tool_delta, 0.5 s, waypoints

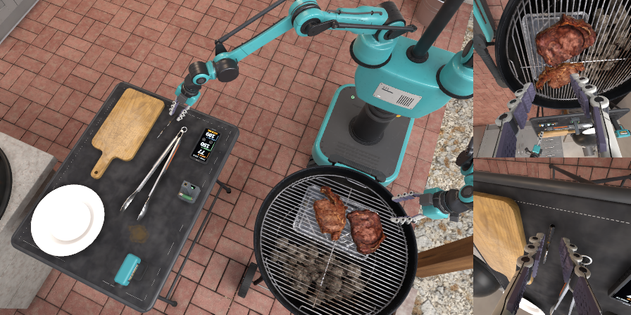R -250 1315 759, -44 88 -15, 78 30 -55, 26. L 534 1177 314, -45 89 11, -23 0 -97, 60. Camera 2059, 0 92 39, 100 0 0

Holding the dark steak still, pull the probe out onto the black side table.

R499502380500500500534 L500500500
